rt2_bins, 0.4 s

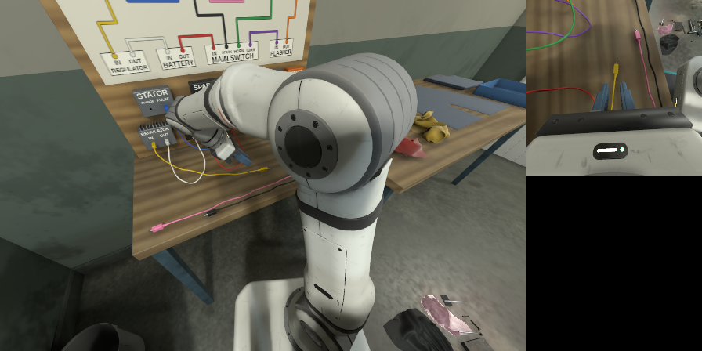R 457 168 888, 19 -59 -79, -95 -31 0, 20. Base. Camera 5 144 1255, 71 -5 -70, -7 -100 0

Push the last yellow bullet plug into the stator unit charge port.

0 131 110 115 128 128 120 209 128 128 128
